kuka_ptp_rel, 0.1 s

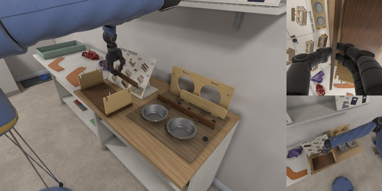R joints 103 33 -113 112 -59 -10 -1, 778 -74 206, 28 16 -95, -94 24 -24, 4, tips 0 -15 176, 15 12 177, -15 11 178. Torso joints 784. Base. Camera 55 -794 685, 68 48 -56, 58 -82 0

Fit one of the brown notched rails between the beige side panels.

PTP_REL {A1 -0.65, A2 -1.34, A3 0.22, A4 -0.38, A5 -0.07, A6 -0.87, A7 0.88}
GRIP(0.0)
